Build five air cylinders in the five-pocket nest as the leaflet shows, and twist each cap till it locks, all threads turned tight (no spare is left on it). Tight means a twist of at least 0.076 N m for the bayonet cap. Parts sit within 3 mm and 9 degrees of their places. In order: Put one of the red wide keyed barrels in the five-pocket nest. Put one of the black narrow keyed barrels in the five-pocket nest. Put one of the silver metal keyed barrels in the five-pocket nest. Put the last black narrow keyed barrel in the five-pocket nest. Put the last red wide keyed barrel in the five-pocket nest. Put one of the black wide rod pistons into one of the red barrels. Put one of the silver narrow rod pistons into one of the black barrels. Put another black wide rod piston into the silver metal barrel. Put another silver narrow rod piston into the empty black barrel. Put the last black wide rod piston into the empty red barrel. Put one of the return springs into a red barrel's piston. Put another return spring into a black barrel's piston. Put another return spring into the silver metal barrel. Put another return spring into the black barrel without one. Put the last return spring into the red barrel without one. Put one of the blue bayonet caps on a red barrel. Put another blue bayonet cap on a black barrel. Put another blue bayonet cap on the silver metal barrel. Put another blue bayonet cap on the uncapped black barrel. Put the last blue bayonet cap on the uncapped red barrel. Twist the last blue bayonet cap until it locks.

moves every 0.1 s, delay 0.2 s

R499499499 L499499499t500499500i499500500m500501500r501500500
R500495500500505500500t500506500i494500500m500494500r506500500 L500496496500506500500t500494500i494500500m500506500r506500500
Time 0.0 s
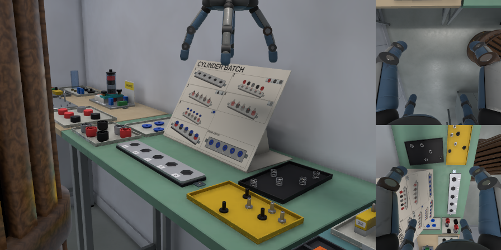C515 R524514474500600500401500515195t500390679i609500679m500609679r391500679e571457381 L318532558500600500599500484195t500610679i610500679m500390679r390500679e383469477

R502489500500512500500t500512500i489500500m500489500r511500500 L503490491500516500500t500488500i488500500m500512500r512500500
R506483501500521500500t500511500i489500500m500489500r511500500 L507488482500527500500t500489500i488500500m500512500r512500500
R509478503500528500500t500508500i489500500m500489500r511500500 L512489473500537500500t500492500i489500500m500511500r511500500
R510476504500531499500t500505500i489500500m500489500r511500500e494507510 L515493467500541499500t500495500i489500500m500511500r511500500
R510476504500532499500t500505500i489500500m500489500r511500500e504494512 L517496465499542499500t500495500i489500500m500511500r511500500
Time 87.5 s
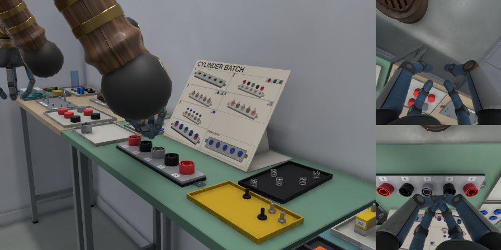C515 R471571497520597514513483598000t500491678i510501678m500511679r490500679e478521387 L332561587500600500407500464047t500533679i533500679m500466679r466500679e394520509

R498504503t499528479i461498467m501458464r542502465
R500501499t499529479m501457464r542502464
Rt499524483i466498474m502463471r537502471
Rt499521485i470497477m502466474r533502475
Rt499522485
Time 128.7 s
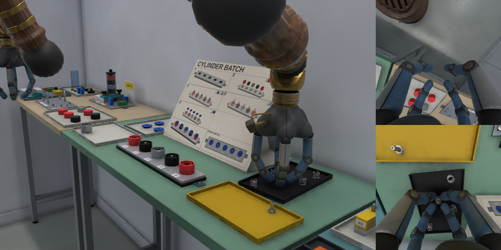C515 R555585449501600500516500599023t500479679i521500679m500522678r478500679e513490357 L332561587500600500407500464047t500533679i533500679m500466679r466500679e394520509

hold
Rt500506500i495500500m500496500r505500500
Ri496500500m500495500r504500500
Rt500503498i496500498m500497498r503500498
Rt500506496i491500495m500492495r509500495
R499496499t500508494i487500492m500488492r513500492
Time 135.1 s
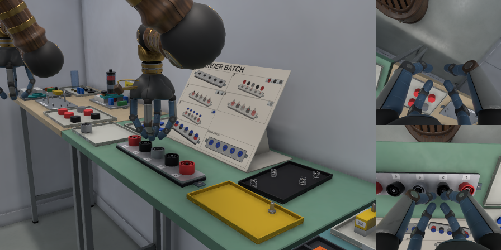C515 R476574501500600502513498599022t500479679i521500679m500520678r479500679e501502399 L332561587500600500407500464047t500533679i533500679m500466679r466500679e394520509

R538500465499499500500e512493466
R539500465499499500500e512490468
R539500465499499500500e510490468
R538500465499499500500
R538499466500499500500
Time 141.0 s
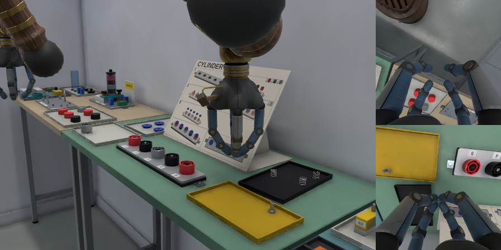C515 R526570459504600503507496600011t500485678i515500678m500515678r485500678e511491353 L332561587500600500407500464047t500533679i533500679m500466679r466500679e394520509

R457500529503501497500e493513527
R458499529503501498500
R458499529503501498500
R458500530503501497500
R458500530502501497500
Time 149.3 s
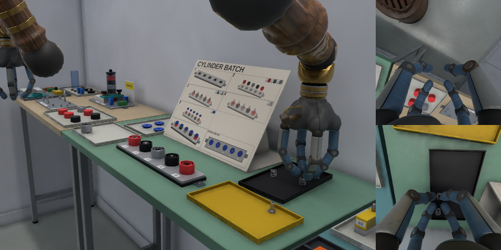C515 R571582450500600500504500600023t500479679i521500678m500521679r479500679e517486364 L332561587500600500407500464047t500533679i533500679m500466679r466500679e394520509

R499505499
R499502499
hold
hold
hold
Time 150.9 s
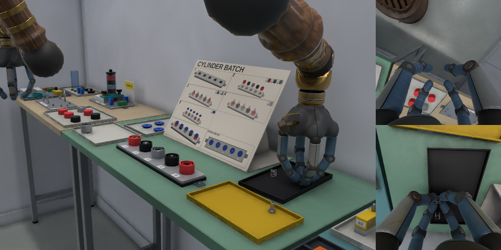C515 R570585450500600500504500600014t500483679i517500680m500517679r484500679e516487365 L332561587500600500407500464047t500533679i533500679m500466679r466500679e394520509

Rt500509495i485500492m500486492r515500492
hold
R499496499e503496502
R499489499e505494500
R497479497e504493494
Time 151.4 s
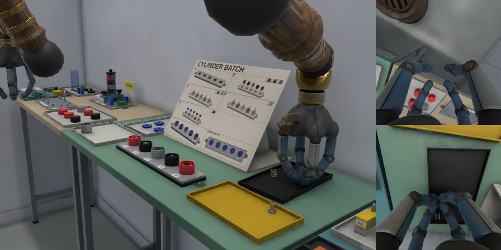C515 R570585450500600500504500600011t500485678i515500678m500515678r486500678e516487365 L332561587500600500407500464047t500533679i533500679m500466679r466500679e394520509

R492469494500501500500e503492486
R481469487e499495476
R467479477500501501500e491503466
R456489477500502501500e485509467
R449496487e483512476
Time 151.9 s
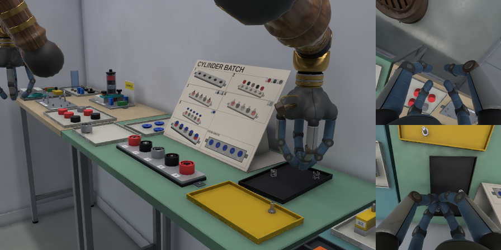C515 R566573448501600500505500600011t500485678i515500678m500515678r486500678e517484356 L332561587500600500407500464047t500533679i533500679m500466679r466500679e394520509

R448500502500501501500e487513491
R449501517499502501500
R452501527
R453501531499501501500
R454499532500501501500
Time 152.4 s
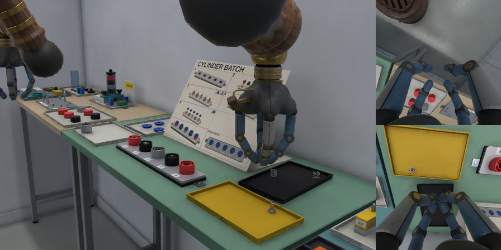C515 R540570445502600501508499600011t500485678i515500678m500515678r486500678e509491345 L332561586500600500407500464047t500533679i533500679m500466679r466500679e394520509

R454499532500501501500e497511527
R455499531500501501500e498510529
R456500531500502500500e496511531
R455500531e494512532
R455499532501501500500e493512533
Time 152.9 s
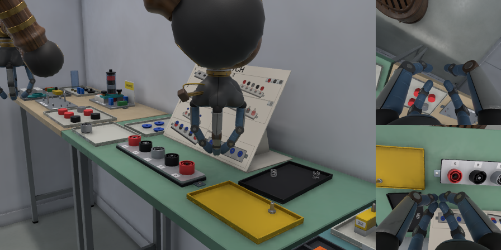C515 R515570462500600500510500599011t500485678i515500678m500515678r486500678e507498358 L332561587500600500407500464047t500533679i533500679m500466679r466500679e394520509

R456500532501501500500e492511535
R456500531500501501500e490510536
R459502528500501501500e489509534
R465503523501502500500e490508528
R474505517
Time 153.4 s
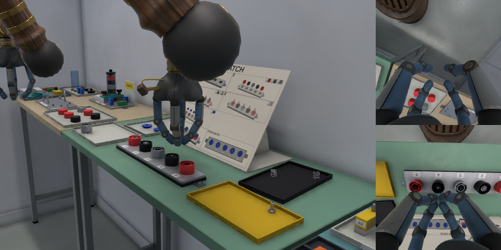C515 R490571480500600500513500599011t500485678i515500678m500515678r486500678e502504377 L332561587500600500407500464047t500533679i533500679m500466679r466500679e394520509

R485507510
R493506503
R497502500
R499500499
hold
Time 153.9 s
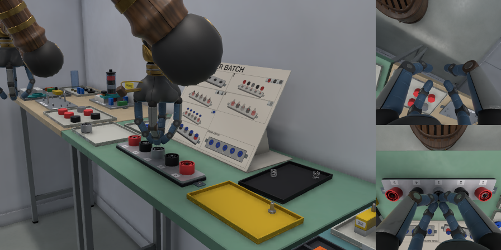C515 R478574489500600500515500599011t500485678i515500678m500515678r486500678e498507387 L332561587500600500407500464047t500533679i533500679m500466679r466500679e394520509

hold
R500503498500501499500
R500507498
R499507498
R500505499
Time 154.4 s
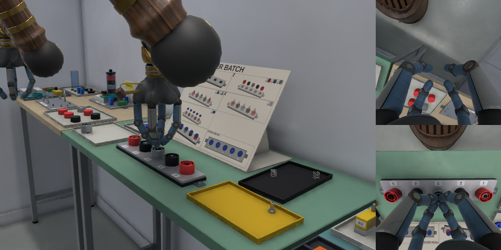C515 R478575489501600500516500599011t500485678i515500678m500515678r486500678e498507386 L332561587500600500407500464047t500533679i533500679m500466679r466500679e394520509

R500503499
hold
hold
hold
hold
R500499498
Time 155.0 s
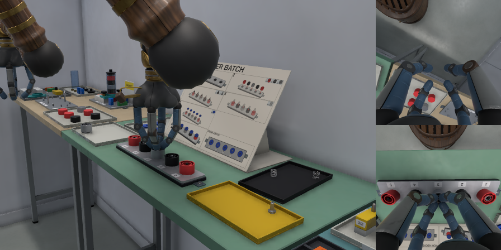C515 R478577489501600500516500599011t500485678i515500678m500515678r486500678e497508386 L332561587500600500407500464047t500533679i533500679m500466679r466500679e394520509

hold
R500500498m500488493r515500491
R500500498
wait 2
Rt500504498i493500496m500494497r507500496
Rt500499500i499500500m500499500r501500500
Ri501500500m500501500r499500500
Rt500498500i502500500m500502500r499500500
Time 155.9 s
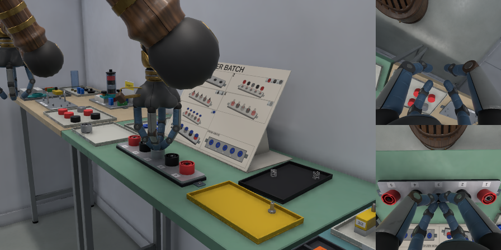C515 R478577489501600500516500599011t500485678i516500678m500516678r485500678e497508386 L332561587500600500407500464047t500533679i533500679m500466679r466500679e394520509

Rt500498499i503500499m500502499r498500499
Rt500497500i503500500m500502500r498500500
Rt500498500i503500500m500502500r497500500
R500499499i503500501m500501500r498500500
R500496499r498500500
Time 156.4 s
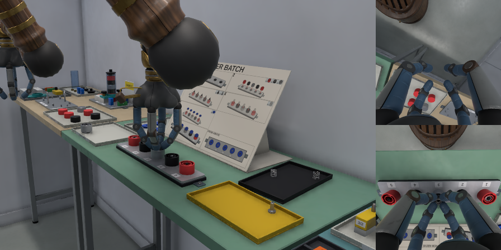C515 R478578489501600500516500599017t500481678i518500678m500518678r483500678e497508386 L332561587500600500407500464047t500533679i533500679m500466679r466500679e394520509

R500490498i501500500
R507489493m500501500r498500500
R521494485t500499501i500500501m500502501
R533498477i501500501r498500501e511492478
R540500473499501500500t500499501e512490474
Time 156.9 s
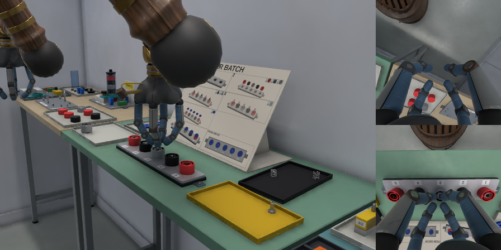C515 R481574487501600500516499599019t500481678i520500678m500519678r480500678e498508385 L332561587500600500407500464047t500533679i533500679m500466679r466500679e394520509

R543500471e510491473
R543501471t500499500e509491473
R542500471500501501500m500501500e509490474
R542499471
R543500471
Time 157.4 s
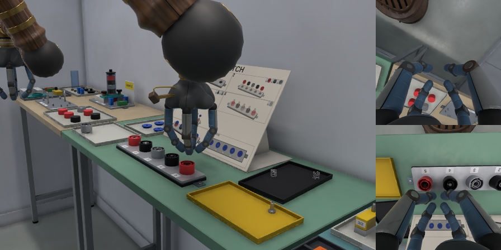C515 R504575473501600500517500599022t500479679i521500679m500520679r479500679e503503370 L332561587500600500407500464047t500533679i533500679m500466679r466500679e394520509

R543500471
R543500472500501500500
R543500472e508487484
R544500475
R546500480499501499500
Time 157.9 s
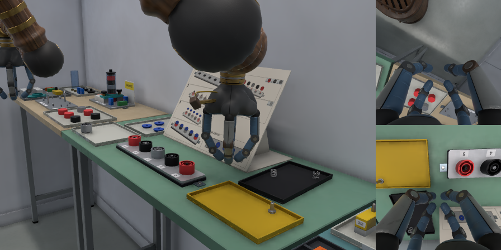C515 R528575457500600500518500598023t500479679i521500679m500521679r479500679e506498356 L332561587500600500407500464047t500533679i533500679m500466679r466500679e394520509

R546500493
R544499511500501500500
R534501523e516488534
R517505528e511492534
R505508522e505498526
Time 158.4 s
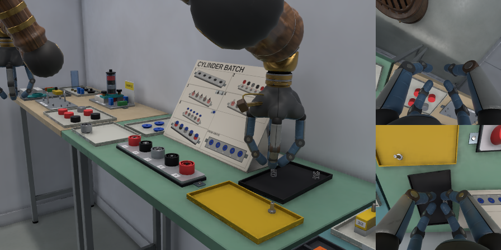C515 R553575454499600499520501598023t500479679i521500679m500521679r479500679e512491358 L332561587500600500407500464047t500533679i533500679m500466679r466500679e394520509

R499511510
R498509502501501499500
hold
hold
hold
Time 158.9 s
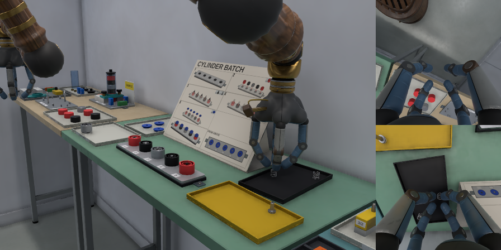C515 R556580462499600499520501598023t500479679i521500679m500521679r479500679e515490368 L332561587500600500407500464047t500533679i533500679m500466679r466500679e394521509

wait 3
R499499500
hold
R499499500
hold
hold
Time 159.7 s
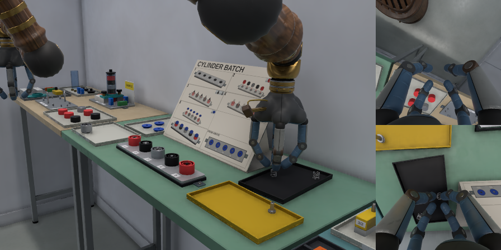C515 R556580462500600500520500598023t500479679i521500679m500521679r479500679e515490368 L332561587500600500407500464047t500533679i533500679m500466679r466500679e394520509

R498506499
R498511500500500499500
R498511500
R499507499
R499503499
hold
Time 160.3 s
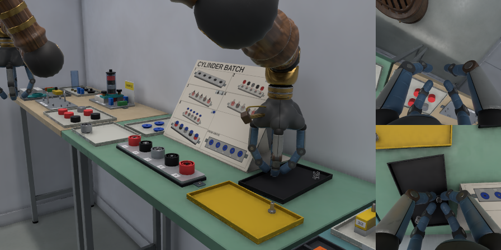C515 R555585462500600500520500598023t500479679i521500679m500521679r479500679e513492369 L332561587500600500407500464047t500533679i533500679m500466679r466500679e394520509

hold
Rt500503500i497500500m500498500r503500500
Rt500505500i495500500m500495500r505500500
Rt500505500i494500500r506500500
Rt500504500i495500500m500495500r505500500
Rt500502499i496500498m500497499r504500498
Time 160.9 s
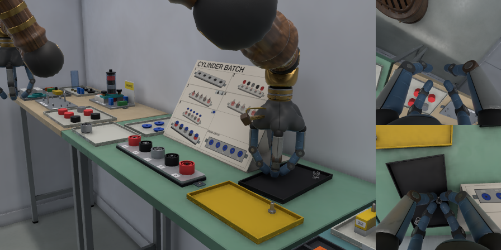C515 R555585462500600500520500598017t500482679i518500679m500519679r482500679e513492369 L332561587500600500407500464047t500533679i533500679m500466679r466500679e394520509

Rt500505497i491500495m500492496r509500495
R499499499t500509495i486500492m500487492r514500492
R499493499t500509495i486500492m500487492r514500492
R499485499i486500492r514500492
R497474496501500499500
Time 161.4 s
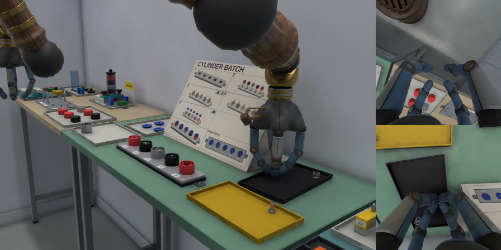C515 R555585462500600500520500598011t500485678i515500679m500515678r485500679e513492369 L332561587500600500407500464047t500533679i533500679m500466679r466500679e394520509

R492468490e504492482
R482474479501499498500e498497470
R472483471502499497500e488505461
R461492477502499497500e482511466
R453498490502499498500e483513479
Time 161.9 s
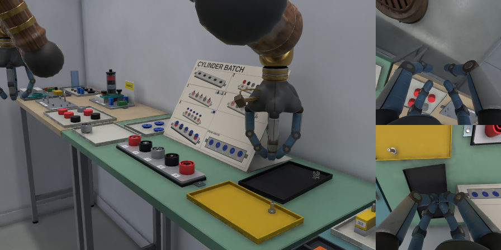C515 R550572456504600502519497598010t500485678i515500679m500515678r485500678e513490359 L332561587500600500407500464047t500533679i533500679m500466679r466500679e394521509

R450501505502499498500
R452501515501499498500
R453500520501499498500
R454500522502499497500
R453500521502499497500
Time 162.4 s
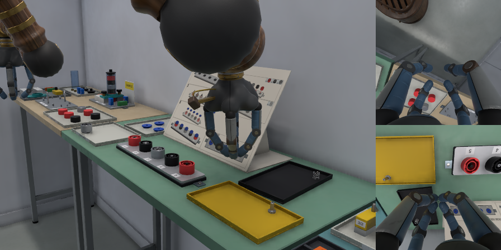C515 R525571457509599506517492598010t500485678i515500679m500515678r485500678e504497348 L332561587500600500407500464047t500533679i533500679m500466679r466500679e394520509

R454499520502499497500
R454500521502499497500e492512519
R455502520502499497500e492511521
R461503518502499497500e491511518
R468505514503499497500e491510515
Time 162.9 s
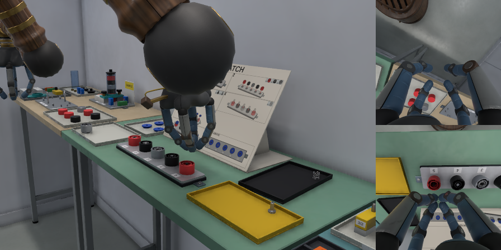C515 R500571469515598510515487598010t500485678i515500679m500515678r485500678e499505356 L332561587500600500407500464047t500533679i533500679m500466679r466500679e394520509

R480507508
R489507504502500499500
R495504501501500499500
hold
hold
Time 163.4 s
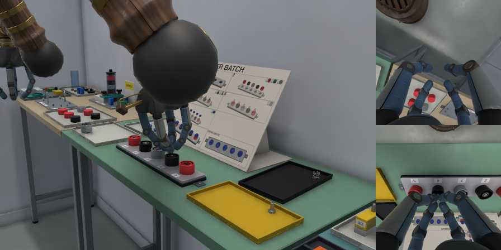C515 R488574475519597514514483598010t500485678i515500679m500515678r485500678e494510363 L332561587500600500407500464047t500533679i533500679m500466679r466500679e394520509

hold
hold
hold
R501500498
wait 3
R500504498
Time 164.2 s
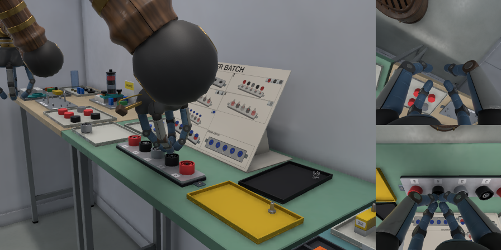C515 R488574475520597514514483598010t500485678i515500679m500515678r485500678e494510363 L332561587500600500407500464047t500533679i533500679m500466679r466500679e394520509

R500507498
R499505498
R498502498
R498500498
R498500498
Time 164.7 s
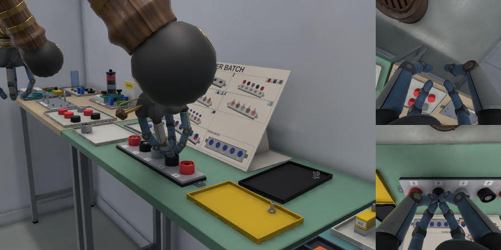C515 R488577474520597514514483598010t500485678i515500679m500515678r485500678e494510362 L332561587500600500407500464047t500533679i533500679m500466679r466500679e394520509

R501501499496500505500
R503501501492500511500
R504501503491500513500
R504501503492500512500
R502501501495500507500
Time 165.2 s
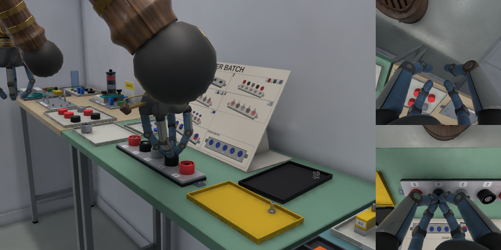C515 R488577474509599506515493599010t500485678i515500678m500515678r485500678e494510366 L332561587500600500407500464047t500533679i533500679m500466679r466500679e394520509

hold
hold
hold
hold
Rt500507496i489500494m500490495r512499494
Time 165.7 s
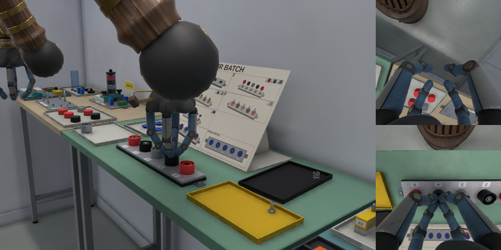C515 R488577475501600500515500599010t500485678i515500678m500515678r485500678e495510371 L332561587500600500407500464047t500533679i533500679m500466679r466500679e394520509

R500499499t500503499i495500498m500496498r505500498
Rt500499500i501500500m500501500r499500500
Rt500499500i501500500
Rt500498499i502500499m500501499r499500499
Rt500498500i502500500m500502500r498500500
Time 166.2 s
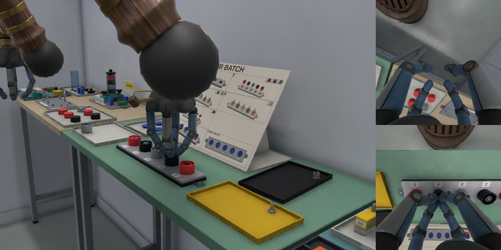C515 R489577475501600500515500599013t500484678i516500679m500517678r484500679e495510371 L332561587500600500407500464047t500533679i533500679m500466679r466500679e394520509

Rt500497500i503500500m500503500r497500500
Ri503500500r497500500
Rt500499500i503500500m500501500r497500500
hold
R500499499i500500501m500499500r499500500
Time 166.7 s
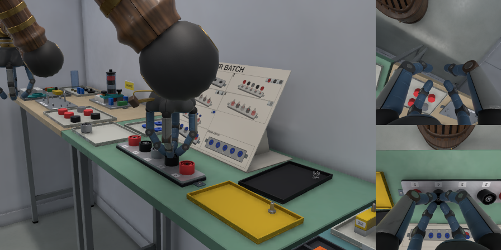C515 R489577475501600500515500599020t500481678i519500678m500520678r481500678e495510371 L332561587500600500407500464047t500533679i533500679m500466679r466500679e394520509

R500494499
R500488498i501500500
R511490492t500499500m500501500
R525496484500499501500i501500500
R536500477m500502501
R541501473500499500500t500499501r499500501e512487476
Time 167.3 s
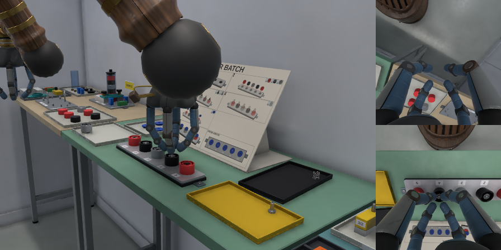C515 R490574474501600500515500599019t500481678i520500678m500519678r480500678e496509370 L332561587500600500407500464047t500533679i533500679m500466679r466500679e394520509

R543500472500498500500
R543499473r499500500
R543500473500499500500
R542500473
R543499473500499500500
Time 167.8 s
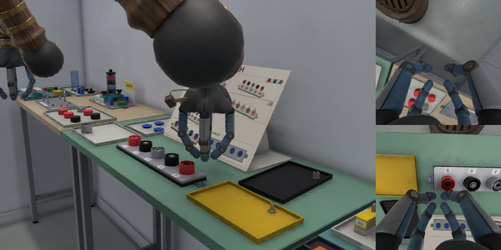C515 R513574460500600500513500599022t500479679i521500679m500521679r479500679e502503357 L332561587500600500407500464047t500533679i533500679m500466679r466500679e394520509

R543500474500498500500e509485485
R543500475e511484489
R544500478500499499500
R546499487
R548499497500499500500
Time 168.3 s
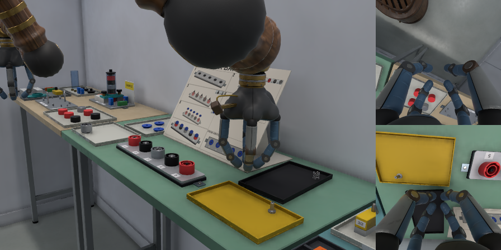C515 R537575446499600500510500600022t500479679i521500679m500521679r479500679e506495347 L332561587500600500407500464047t500533679i533500679m500466679r466500679e394520509

R547500508500498500500
R544500519e521484535
R542500525500499499500e521482542
R540500528e517484546
R534503526501498498500e512488545
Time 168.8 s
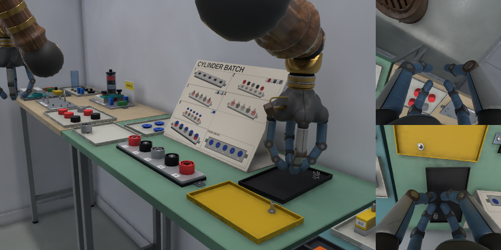C515 R564575447498600500507500600022t500479679i521500679m500521679r479500679e515487357 L332561587500600500407500464047t500533679i533500679m500466679r466500679e394520509

R526507521e508491540
R517508514
R508509507500499498500
R502506502
R499502500501500499500
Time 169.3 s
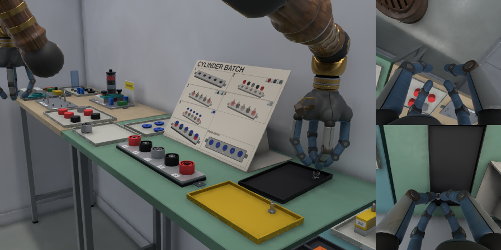C515 R581579459499600500505500600022t500479679i521500679m500521679r479500679e521481378 L332561587500600500407500464047t500533679i533500679m500466679r466500679e394520509

R499500499
hold
hold
hold
hold
R498499500
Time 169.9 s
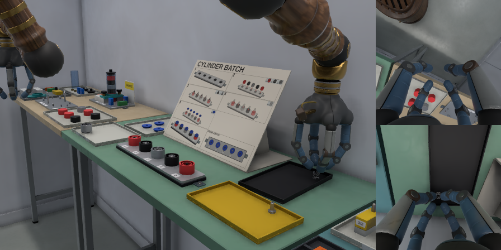C515 R582580460500600500504500600022t500479679i521500679m500521679r479500679e521482380 L332561587500600500407500464047t500533679i533500679m500466679r466500679e394520509

hold
hold
R498505498
R498511498499500500500
R498511498
R498506499
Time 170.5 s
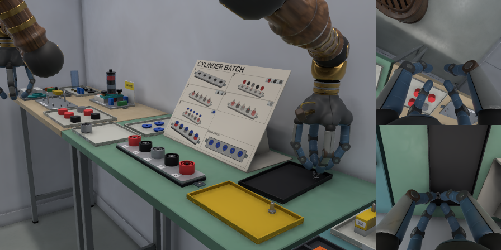C515 R582581460500600500504500600022t500479679i521500679m500521679r479500679e520482380 L332561587500600500407500464047t500533679i533500679m500466679r466500679e394520509

R499502499
hold
hold
hold
hold
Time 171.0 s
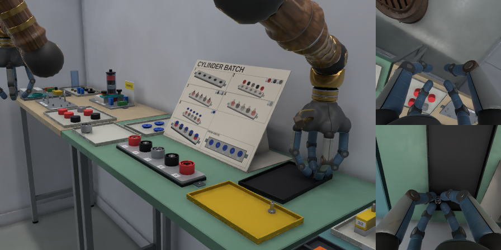C515 R582585460500600500504501600022t500479679i521500679m500521679r479500679e519483382 L332561587500600500407500464047t500533679i533500679m500466679r466500679e394520509

hold
Rt500499500
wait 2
Rt500505500i495500500m500495500r504500500
hold
Rt500505500i495500500m500494500r505500500
Rt500501500i499500500m500498500r503500500
Rt500504497i494500496m500494496r505500497
Rt500508495i489500493m500488493r510500494
Rt500510494i486500492m500485491r513500492
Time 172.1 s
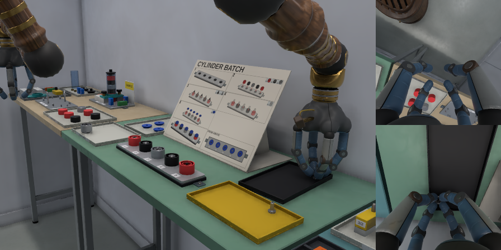C515 R582585460500600500504500600014t500483679i517500679m500517680r483500679e519483382 L332561587500600500407500464047t500533679i533500679m500466679r466500679e394520509

Rm500486492
R499495499
R499489499
R496480497
R491471493
